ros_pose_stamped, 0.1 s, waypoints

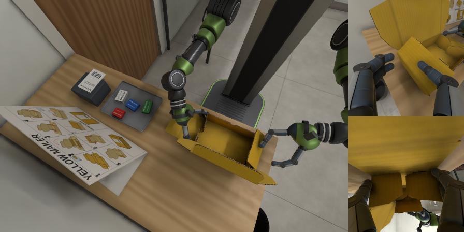R 537 -111 24, -4 68 -74, -100 -5 0, 126, tips 0 -81 141, 12 60 147, -12 70 146. L 534 138 107, 73 -50 -48, -58 -81 -3, 49, tips 0 33 145, 12 -33 147, -12 -33 147. Base. Camera 772 -70 670, -34 -24 -91, -49 87 -5
right_pose: {position: {x: 0.5365, y: -0.1107, z: 0.0238}, orientation: {x: -0.675, y: 0.642, z: 0.264, w: 0.250}}
right_gripper: {position: 0.1261}
right_thumb: {thumb_x: 0.0000, thumb_y: -0.0810, thumb_z: 0.1409}
right_index: {index_x: 0.0115, index_y: 0.0603, index_z: 0.1474}
right_middle: {middle_x: -0.0115, middle_y: 0.0703, middle_z: 0.1462}
left_pose: {position: {x: 0.5338, y: 0.1382, z: 0.1066}, orientation: {x: 0.816, y: -0.270, z: 0.491, w: 0.142}}
left_gripper: {position: 0.0490}
left_thumb: {thumb_x: 0.0000, thumb_y: 0.0334, thumb_z: 0.1449}
left_index: {index_x: 0.0115, index_y: -0.0327, index_z: 0.1467}
left_middle: {middle_x: -0.0115, middle_y: -0.0327, middle_z: 0.1465}
base: {forward: 0.0000, left: 0.0000, turn_left: 0.000}

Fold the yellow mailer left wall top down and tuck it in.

right_pose: {position: {x: 0.5363, y: -0.1100, z: 0.0233}, orientation: {x: -0.675, y: 0.642, z: 0.264, w: 0.251}}
right_gripper: {position: 0.1145}
right_thumb: {thumb_x: 0.0000, thumb_y: -0.0497, thumb_z: 0.1497}
right_index: {index_x: 0.0115, index_y: 0.0178, index_z: 0.1449}
right_middle: {middle_x: -0.0115, middle_y: 0.0551, middle_z: 0.1501}
left_pose: {position: {x: 0.5300, y: 0.1358, z: 0.0960}, orientation: {x: 0.841, y: -0.106, z: 0.472, w: 0.242}}
left_gripper: {position: 0.0518}
left_thumb: {thumb_x: 0.0000, thumb_y: 0.0364, thumb_z: 0.1451}
left_index: {index_x: 0.0115, index_y: -0.0330, index_z: 0.1468}
left_middle: {middle_x: -0.0115, middle_y: -0.0328, middle_z: 0.1466}
base: {forward: -0.0001, left: -0.0001, turn_left: -0.001}
